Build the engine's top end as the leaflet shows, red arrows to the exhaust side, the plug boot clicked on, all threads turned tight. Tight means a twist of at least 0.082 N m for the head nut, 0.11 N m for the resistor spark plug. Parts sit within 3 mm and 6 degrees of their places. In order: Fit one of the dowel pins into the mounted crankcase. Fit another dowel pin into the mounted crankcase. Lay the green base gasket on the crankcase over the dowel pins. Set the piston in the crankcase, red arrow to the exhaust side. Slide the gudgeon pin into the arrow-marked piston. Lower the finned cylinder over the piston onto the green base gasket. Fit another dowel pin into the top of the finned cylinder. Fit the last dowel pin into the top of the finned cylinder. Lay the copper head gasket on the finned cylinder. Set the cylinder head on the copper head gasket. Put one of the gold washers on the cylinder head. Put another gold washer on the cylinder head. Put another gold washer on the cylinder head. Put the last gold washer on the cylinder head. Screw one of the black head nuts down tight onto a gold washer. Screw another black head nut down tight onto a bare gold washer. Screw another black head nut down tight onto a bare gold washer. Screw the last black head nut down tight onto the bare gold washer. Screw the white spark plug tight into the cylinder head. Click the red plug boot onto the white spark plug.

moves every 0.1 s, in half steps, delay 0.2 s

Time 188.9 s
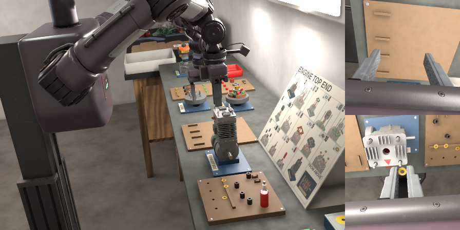C522 R524609526500600499509499400013e494520459 L519630595500600500600500508069e464534638

hold
hold
R497506500
R499512498500502500500
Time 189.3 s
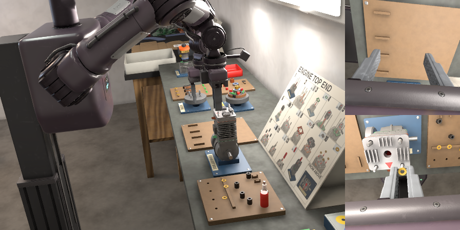C522 R524612526500600500509500400013e495521459 L519630594500600500600500508069e464534638

R499514496
R499510496
R498506497
hold
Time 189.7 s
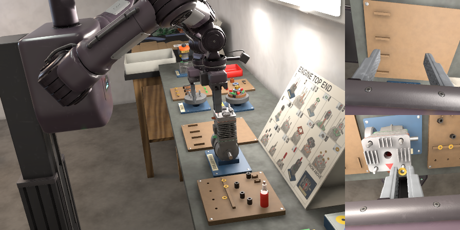C522 R524614526500600500508500400013e496522460 L519630594500600500600500508069e464534638

hold
hold
R499502498
R499504498500500500510
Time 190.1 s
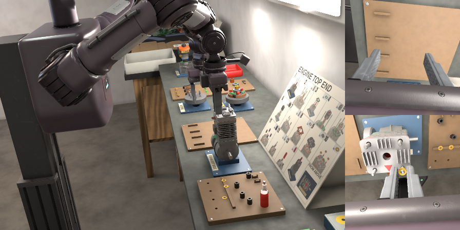C522 R524615526500600500508500400013e496523460 L519630594500600500600500508069e464534638

R496504498500500500505
hold
hold
R499498498
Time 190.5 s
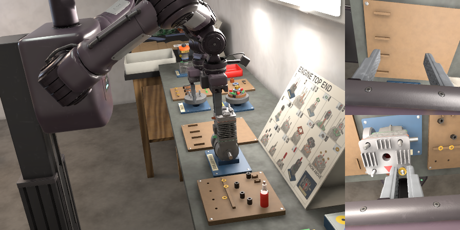C522 R524616526500600500508500400013e496523460 L519630594500600500600500508069e464534638

hold
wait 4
R496500495
hold
R498498497
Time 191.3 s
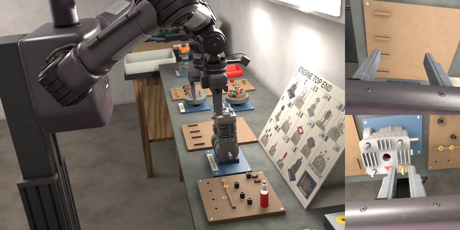C522 R524616526500600500508500400018e496523460 L519630594500600500600500508069e464534638

hold
hold
R498476494
R495458484500500500503
R492472453
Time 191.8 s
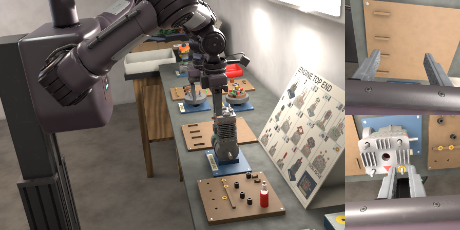C522 R524615526500600500508500400018e496523459 L519630594500600500600500508069e464534638

R490502424
R490534414e490512434
R491556422
R491566429
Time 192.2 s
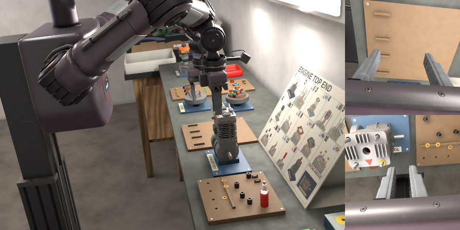C522 R523612514500600500508500400021e493521450 L519630594500600500600500508069e464534638

R491568429
R490568427
R491568429
R491568429
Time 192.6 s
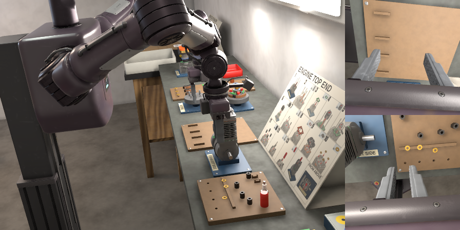C522 R521627498500600500508500400021e492527437 L519630594500600500600500508069e464534638

R489568430e490554447
R492564436e488566444
R493560448e490556460
R496550468e498534484
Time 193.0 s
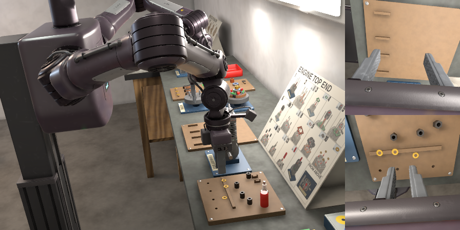C522 R519642483500600500508500400021e489537426 L519630594500600500600500508069e464534638

R496538488e506530498
R499520498
hold
hold
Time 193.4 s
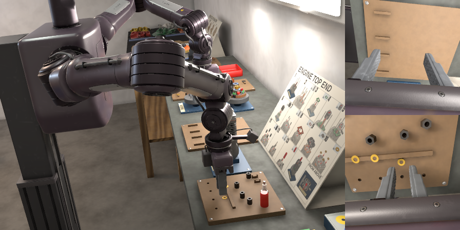C522 R518653477500600500508500400021e488547420 L519630594500600500600500508069e464534638

hold
R497498500
hold
R497498502
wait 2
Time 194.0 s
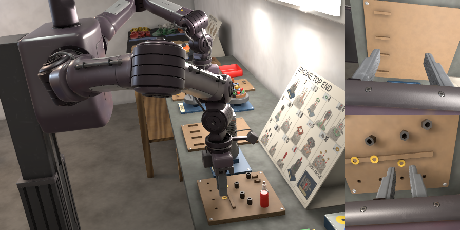C522 R519653477500600500508500400021e488547420 L519630594500600500600500508069e464534638

hold
R499514498
R500530500e507526500
R500528500e505530496
R499518498e502522496
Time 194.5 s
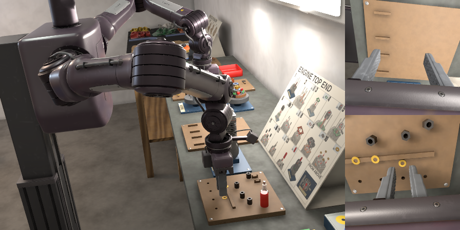C522 R519654477500600500508500400021e489548420 L519630594500600500600500508069e464534638

R499508498
hold
hold
R497502500500500500489
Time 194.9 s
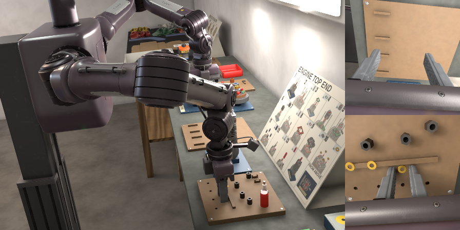C522 R519658477500600500508500400021e489553420 L519630594500600500600500508069e464534638

hold
hold
hold
hold
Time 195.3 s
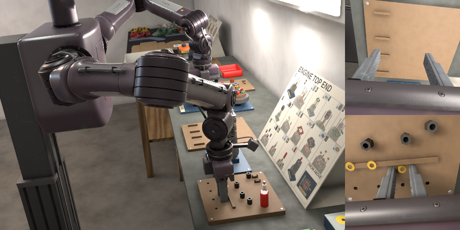C522 R519658477500600500508500400021e489553420 L519630594500600500600500508069e464534638

hold
R497502500500500500496
R497502500500500500496
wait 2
R498478501
R500452510
R506434531
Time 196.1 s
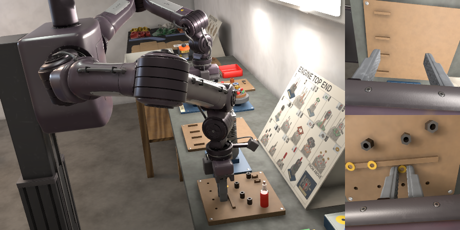C522 R519658477500600500508500400013e489553420 L519630594500600500600500508069e464534638

R507426552
R511420564
R514418568e522444556
R512418566e517434562
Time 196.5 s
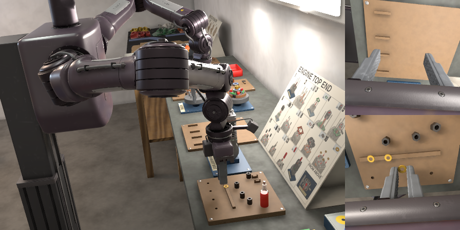C522 R520645484500600500508500400013e490547423 L519630594500600500600500508069e464534638

R512418566e511434564
R512418566e506436564
R512420566e499438568
R515428572e499444574
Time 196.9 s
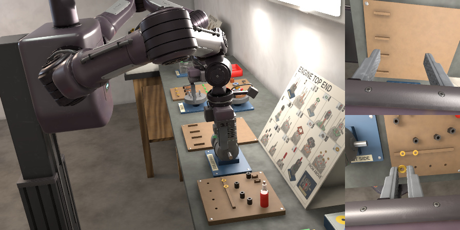C522 R524627499500600500508500400013e494534435 L519630594500600500600500508069e464534638

R515438579e503462580
R518454589e508478590
R519470594e504478600
R520484593e500486603
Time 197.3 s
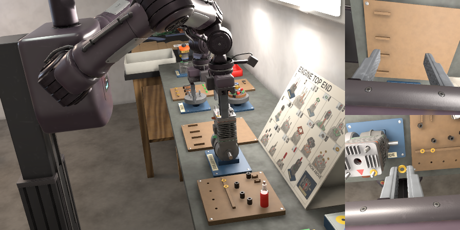C522 R527611515500600500508500400013e494522451 L519630594500600500600500508069e464534638

R519496584
R510518553
R503530518
R499522498
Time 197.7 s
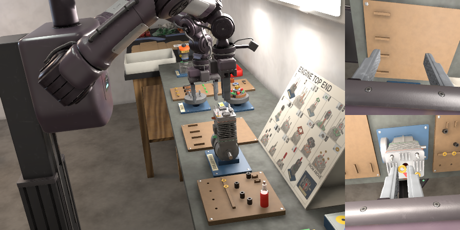C522 R532607536500600499508499400013e494519472 L519630594500600500600500508069e464534638

R498508494502500499500
R498500497
hold
hold
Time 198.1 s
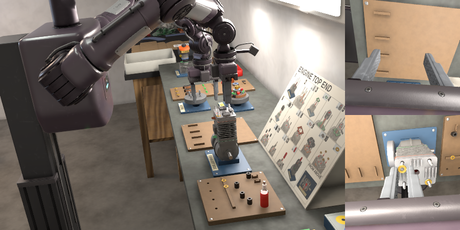C522 R533612538500600500508500400013e496522475 L519630594500600500600500508069e464534637

R499504498
R499508498
R498510497
R498510497
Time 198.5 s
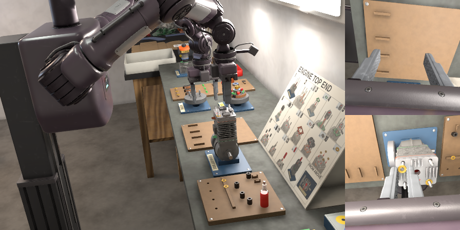C522 R533612539500600500508500400013e496522475 L519630594500600500600500508069e464534638

R498506497
hold
hold
hold
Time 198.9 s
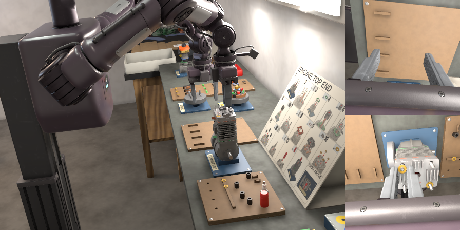C522 R533614539500600500508500400013e497523475 L519630594500600500600500508069e464534638

R499502498
R499506498500500500510
R499506498500500500505
hold
hold
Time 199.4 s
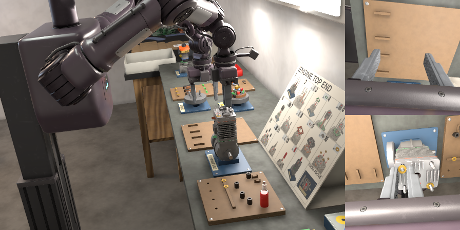C522 R533615539500600500508500400013e497524475 L519630594500600500600500508069e464534638

hold
R496498498
hold
hold
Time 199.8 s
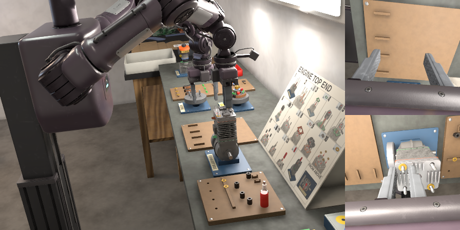C522 R533616539500600500508500400018e497524475 L519630594500600500600500508069e464534638

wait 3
R499498496
R498498494
hold
hold
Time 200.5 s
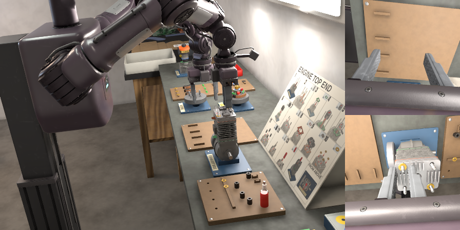C522 R533615539500600500508500400018e497524475 L519630594500600500600500508069e464534638

hold
R496476495500502500500
R493456485500510500503
R485464451502530499500
R477484420502552499500
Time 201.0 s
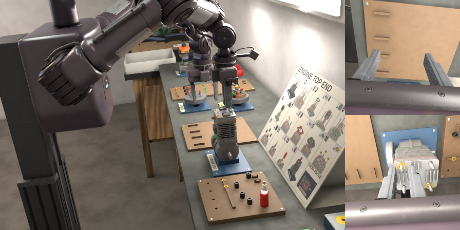C522 R533614538500600500508500400018e496523475 L519630594500600500600500508069e464534638

R476498403500566500500e489492416
R476512403500572500500e485494421
R476538415500576500500e497520427
R477562430498576501500e507542437
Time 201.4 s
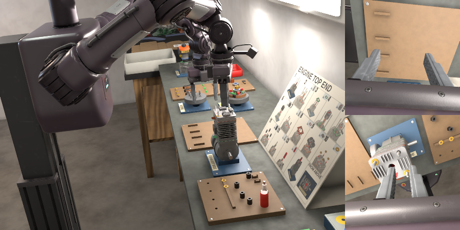C522 R529609524501600500472500404021e494520459 L519630594500600500600500508069e464534638

R482578443498572501500e514552452
R488586454500570500500e515554463
R488590458500568500500e516560468
R488590458500566500500e515568471
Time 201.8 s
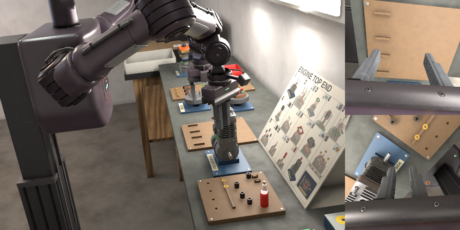C522 R525621508500600500425500434021e495528444 L519630594500600500600500508069e464534638

R489584463502558499500
R490574470502548499500
R493558480500530500500
R497542492500512500500
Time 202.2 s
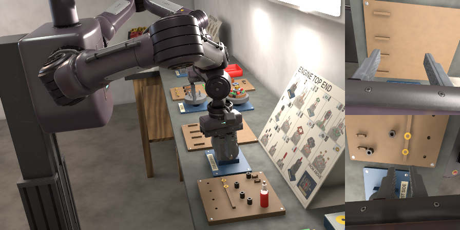C522 R523641499500600500403500478021e497541436 L519630594500600500600500508069e464534638

R499522498
hold
hold
hold
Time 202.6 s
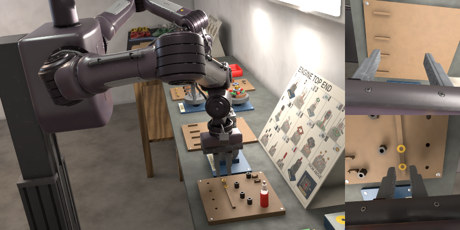C522 R522651497500600500400500492021e498547435 L519630594500600500600500508069e464534638

hold
hold
hold
R498498501
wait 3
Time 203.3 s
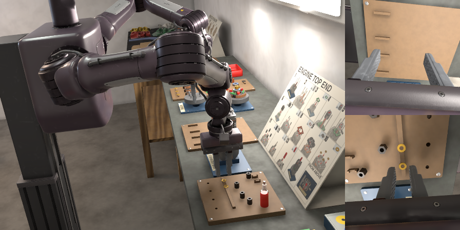C522 R522651497500600500400500491021e498547435 L519630594500600500600500508069e464534638

R498514497
R498528497
R499526498
R499518498
hold
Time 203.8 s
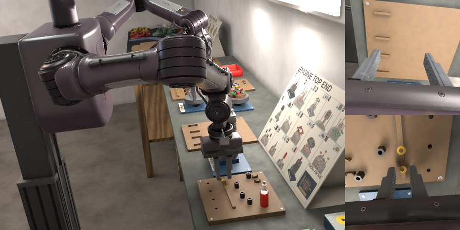C522 R522655497500600500400500491021e499549436 L519630594500600500600500508069e464534638

R497502500
R497500500500502500489
hold
R497498500500500500500
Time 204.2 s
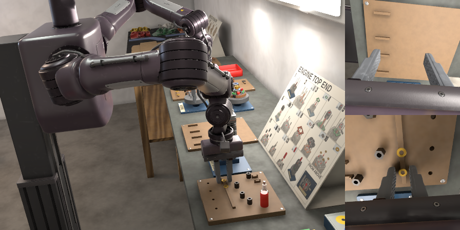C522 R522657497500600500400500492021e499551436 L519630594500600500600500508069e464534638

hold
hold
R499498498500500500496
hold
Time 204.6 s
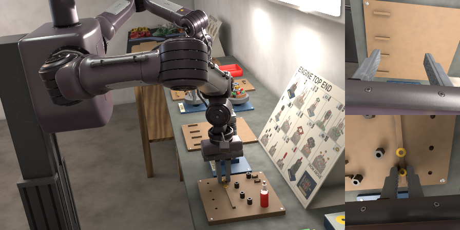C522 R522657497500600500400500492013e499551437 L519630594500600500600500508069e464534638

R499498498500500500496
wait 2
R498476501e498484501
R501450504e494468499
R506430518e497464510
R510418530e500462520
R515410539e501458527
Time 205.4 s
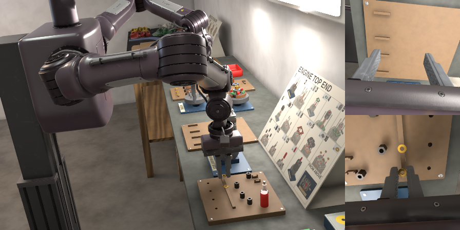C522 R523652497500600500400500492013e499547436 L519630594500600500600500508069e464534638

R517410542e501458534
R517408542e496446541
R516408543e489434548
R516412548e485430559
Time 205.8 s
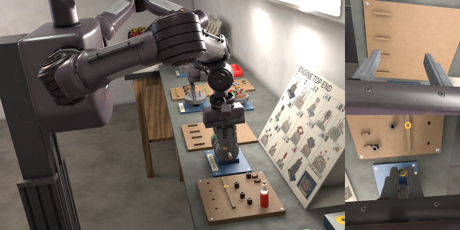C522 R526633505500600500400500492013e498538441 L519630594500600500600500508069e464534638

R521420554e488444564
R527438562e496466574
R527462565e496476581
R518496544e499490558
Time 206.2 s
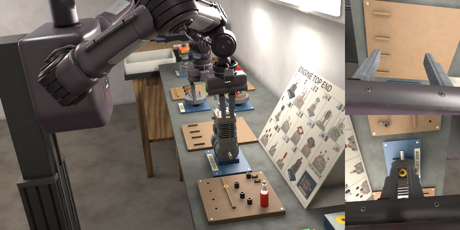C522 R531613517500600500400500492013e495524453 L519630594500600500600500508069e464534638

R508522517
R501522502
hold
hold
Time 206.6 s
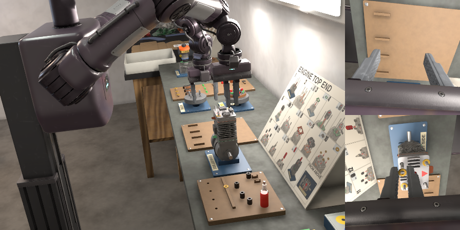C522 R535611527500600499400500492013e495521465 L519630595500600500600500508069e464534638

hold
R496504498
R498510497
R498512497
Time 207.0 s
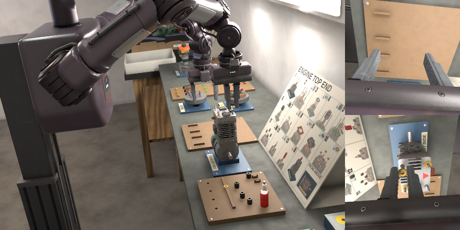C522 R535612527500600500400500492013e496522465 L519630594500600500600500508069e464534638

R498510497
hold
hold
hold
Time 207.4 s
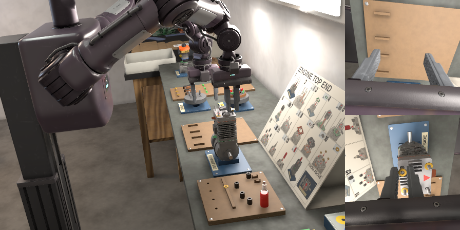C522 R535615527500600500400500492013e497523465 L519630594500600500600500508069e464534638

R498500497
hold
R498500494
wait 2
R498502497
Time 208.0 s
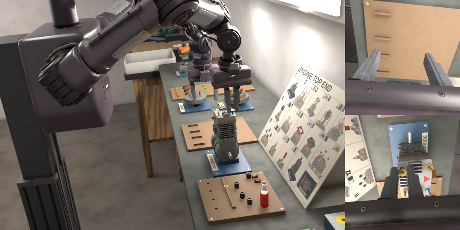C522 R535615527500600500400500492013e497523465 L519630594500600500600500508069e464534638

R498504497502500499510
R498502497502500499505
hold
hold
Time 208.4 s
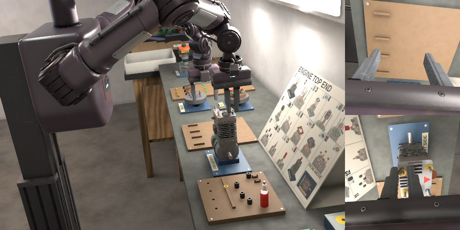C522 R535616527500600500400500492013e497523464 L519630594500600500600500508069e464534638

hold
hold
hold
hold
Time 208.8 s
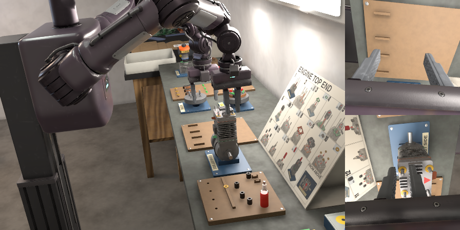C522 R535616526500600500400500492018e497524464 L519630594500600500600500508069e464534638

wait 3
R497498500
hold
hold
R498498497
R498494497
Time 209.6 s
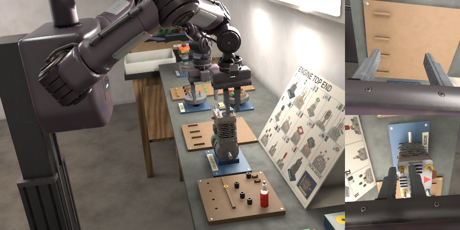C522 R535616527500600500400500492018e497523464 L519630594500600500600500508069e464534638

R496474491
R492458483500500500503
R483476455
R475510428
R475546421e496514438
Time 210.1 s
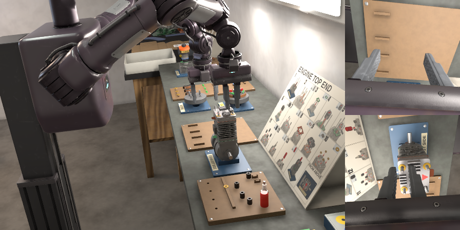C522 R535611525501600500400501492018e495521462 L519630594500600500600500508069e464534638

R475570428e501524449
R478580434
R477580437
R476580435
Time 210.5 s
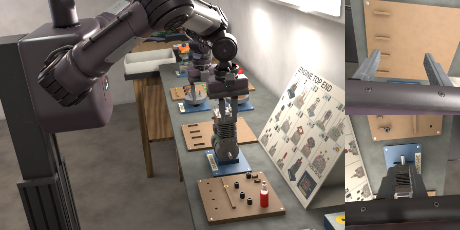C522 R530619510501600500400501492021e494523448 L519630594500600500600500508069e464534638

R476578435
R480574440e503554458
R482570451e503562458
R489558468e505556474
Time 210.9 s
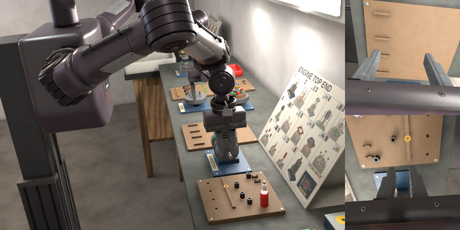C522 R525637496500600500400500492021e494532437 L519630594500600500600500508069e464534638

R495544486e508538494
R498522497e508518507
Re504506505
hold
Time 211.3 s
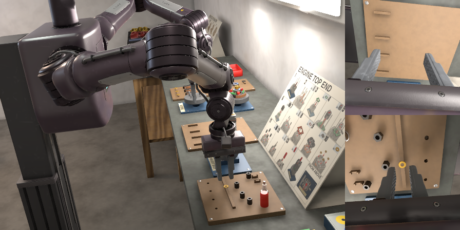C522 R523651488500600500400500492021e495543431 L519630594500600500600500508069e464534638

hold
R499514498
R499526498
R497524500
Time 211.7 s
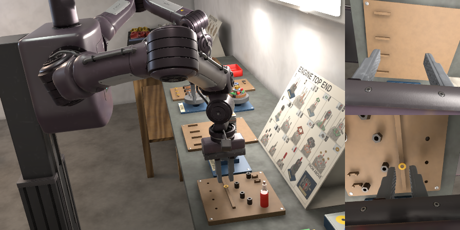C522 R522651489500600500400500492021e495544431 L519630594500600500600500508069e464534638

R500516500
R497508500
R497502500
hold
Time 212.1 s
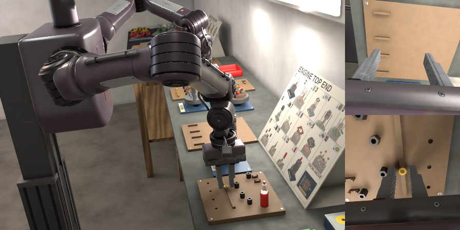C522 R523657489500600500400500492021e496547432 L519630594500600500600500508069e464534638

R499498498500500500488
hold
hold
hold
hold
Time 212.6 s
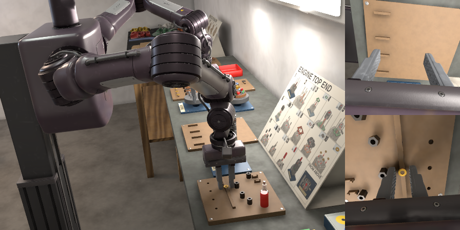C522 R523657489500600500400500492021e496547432 L519630594500600500600500508069e464534638

hold
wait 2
R497474502
R497448510
R498430527
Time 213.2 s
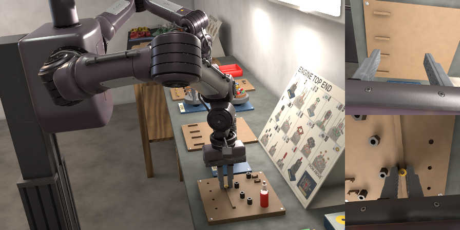C522 R523656489500600500400500492013e496547432 L519630594500600500600500508069e464534638

R497420545e503460528
R500412556e506454541
R499410558e504456542
R498410557e502458542
